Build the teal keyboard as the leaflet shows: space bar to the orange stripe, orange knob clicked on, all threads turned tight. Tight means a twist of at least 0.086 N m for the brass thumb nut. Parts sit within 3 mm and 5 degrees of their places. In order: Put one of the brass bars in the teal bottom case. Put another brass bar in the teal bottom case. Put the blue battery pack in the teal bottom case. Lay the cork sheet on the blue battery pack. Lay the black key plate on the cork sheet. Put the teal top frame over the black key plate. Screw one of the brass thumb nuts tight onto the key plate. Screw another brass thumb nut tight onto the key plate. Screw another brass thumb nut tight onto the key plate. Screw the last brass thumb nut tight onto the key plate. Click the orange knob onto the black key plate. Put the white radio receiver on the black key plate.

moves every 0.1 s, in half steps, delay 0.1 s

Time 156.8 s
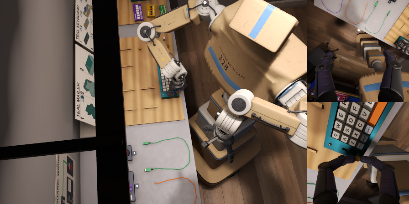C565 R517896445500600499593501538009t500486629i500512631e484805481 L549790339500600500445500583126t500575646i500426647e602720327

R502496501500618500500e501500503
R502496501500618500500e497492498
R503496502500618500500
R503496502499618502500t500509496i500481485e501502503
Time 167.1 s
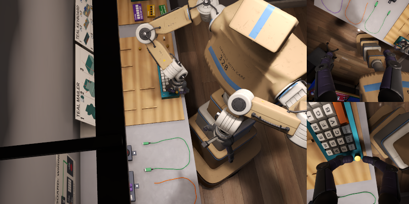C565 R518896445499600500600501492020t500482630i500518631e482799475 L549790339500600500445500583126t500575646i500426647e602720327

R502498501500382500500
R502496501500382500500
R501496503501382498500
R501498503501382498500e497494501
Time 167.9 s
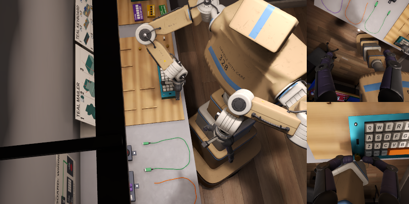C565 R517896446499600500489500599020t500482630i500518631e482796472 L549790339500600500445500583126t500575646i500426647e602720327

R500498500501382498500e498500503
R500498500499384497500
R502498501498382499500e501500503
R503498499500382500500e500502500
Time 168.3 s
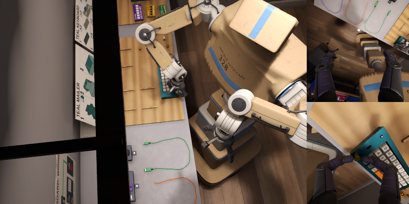C565 R517896445500600500416500554020t500482630i500518631e482795472 L549790339500600500445500583126t500575646i500426647e602720327

R503500499501384498500
R501498498501390498500
R500496500500432500500
hold
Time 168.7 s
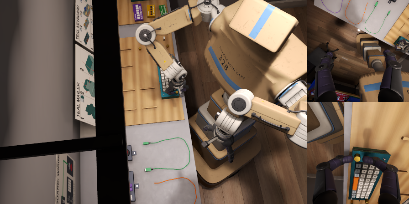C565 R517896445500600500403500475020t500482630i500518631e482795471 L549790339500600500445500583126t500575646i500426647e602720327

hold
hold
Rt500505500i500495500
hold
R502498501500502500500i500495500
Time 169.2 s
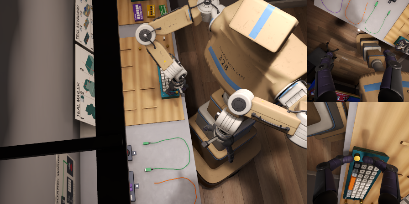C565 R517896445499600500404500471018t500483630i500517631e482794470 L549790339500600500445500583126t500575646i500426647e602720327

R502498501500512500500t500498500i500495500
R502498501499552502500t500499499i500499499
R502498501499594502500t500504497i500493496
R502498504500614500500t500510494i500487491
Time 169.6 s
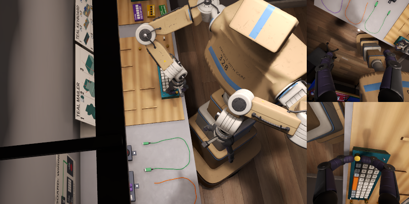C565 R517896445499600500401499489013t500483630i500513631e482795471 L549790339500600500445500583126t500575646i500426647e602720327

R503496502499618502500t500512493i500483489
R503498502499618502500e502510511
R503498502499616502500t500512494i500483490
R503496502499616502500
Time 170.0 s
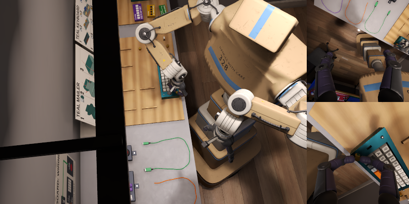C565 R517896445500600500428500569010t500485629i500512630e482798475 L549790339500600500445500583126t500575646i500426647e602720327

R503496502500618500500
R503498502500618500500
R502498501501618503500
R502498501501616503500
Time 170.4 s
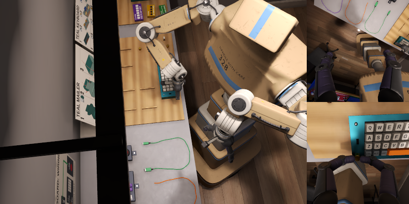C565 R517896445500600500509500600010t500486630i500512630e483801478 L549790339500600500445500583126t500575646i500426647e602720327

R502498501499618502500e504510505
R502500501500620500500
R502500501500618500500
R502500501499618502500e503504502
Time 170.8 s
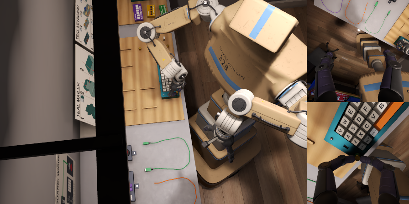C565 R518896445500600500583500556010t500486630i500512630e484804480 L549790339500600500445500583126t500575646i500426647e602720327

R502500501501618503500e497494493
R502500501500616500500
R502500501500618500500e502504504
R502500501500620500500e498496496
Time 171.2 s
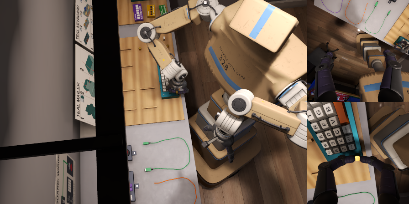C565 R518896445500600500596500471010t500486630i500512630e484805480 L549790339500600500445500583126t500575646i500426647e602720327

R502500501499618502500
R501500503499616502500e502504504
R501500503500620500500e499496497
R501500503500618500500
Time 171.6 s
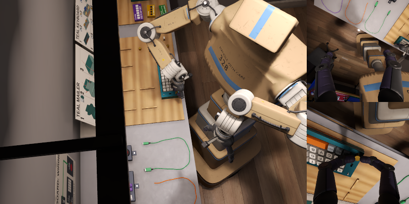C565 R518896445499600500536500407010t500486630i500512630e484805480 L549790339500600500445500583126t500575646i500426647e602720327

R501500503502618501500
R501500503501616503500e504508505
R501500503499612502500
R501500503500570500500
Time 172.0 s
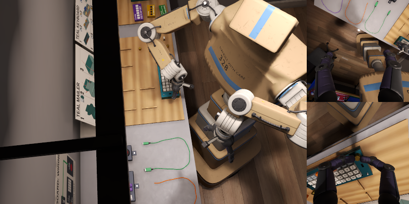C565 R517896445499600500451500413010t500486630i500512630e485806481 L549790339500600500445500583126t500575646i500426647e602720327

R502500504500526500500
hold
hold
R502498501500500500500
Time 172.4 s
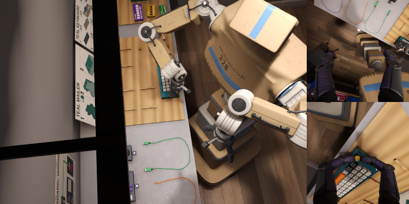C565 R517896445500600500426500433010t500486630i500512630e485807482 L549790339500600500445500583126t500575646i500426647e602720327

hold
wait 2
R502498501500498500500t500510494i500484491
R502500504500496500500t500504498i500493497
R502500504500490500500t500499500i500501500
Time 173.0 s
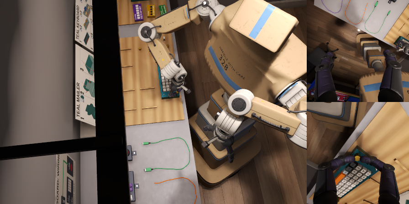C565 R517896445500600500426500432010t500486630i500512630e485807482 L549790339500600500445500583126t500575646i500426647e602720327

R502500504500476500500t500497500i500503500
R502500501500440500500t500495500i500505500
R503498499500402500500
R503498499501386498500t500498500
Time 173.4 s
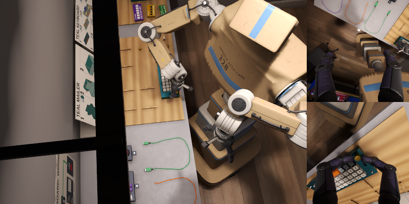C565 R517896445499600500452500412017t500482630i500515630e485807481 L549790339500600500445500583126t500575646i500426647e602720327

R503498499501382498500e493484488
R503496499498382499500i500501500
R503496502500384500500
R503498502501382498500e493484485
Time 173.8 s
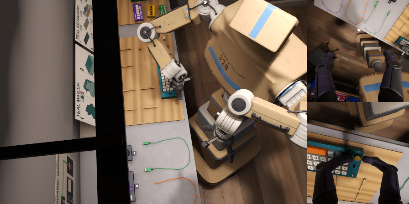C565 R517896445499600500537500407020t500481630i500517631e484804479 L549790339500600500445500583126t500575646i500426647e602720327

R502498501501382498500
R502496501501384498500
R502496501500384500500
R503498502500384500500e496484485
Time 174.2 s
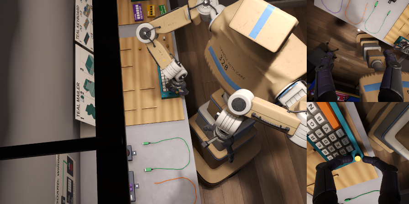C565 R518896445500600500595500470020t500481630i500518631e483801477 L549790339500600500445500583126t500575646i500426647e602720327

R502498501501382498500
R502498501501382498500
R502498501500384500500
R501498503500386500500e497482486
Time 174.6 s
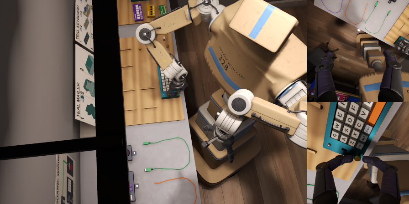C565 R518896445500600500583500556020t500481630i500518631e482798474 L549790339500600500445500583126t500575646i500426647e602720327

R501496503501384498500
R500496500501382498500e499498502
R500498500500382500500
R501498503500382500500e499502504
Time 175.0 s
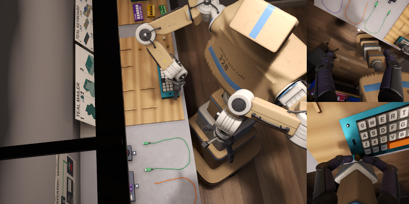C565 R517896445500600500511500599020t500481630i500518631e482796472 L549790339500600500445500583126t500575646i500426647e602720327

R502498501501382498500
R500498500501384498500
R500498500499384497500e499500504
R502498501499382497500
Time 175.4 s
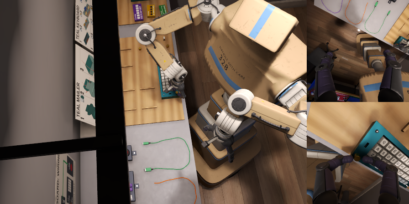C565 R517896445499600500430499571020t500481630i500518631e482795471 L549790339500600500445500583126t500575646i500426647e602720327

R502498501500382500500
R501496498500382500500
R501496498501392498500
R503498499500432500500
